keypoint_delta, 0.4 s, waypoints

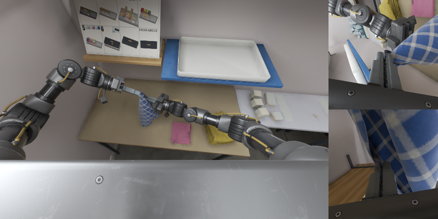R -103 623 434, -91 9 41, -42 0 -91, 2. L -132 497 379, 89 45 -8, -35 79 50, 2. Base. Head 0 60. Camera 1620, 0 87 50, 100 0 0

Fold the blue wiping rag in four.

R506521503503503504499503496 L499497500500502502502495498 B500500500 E500499
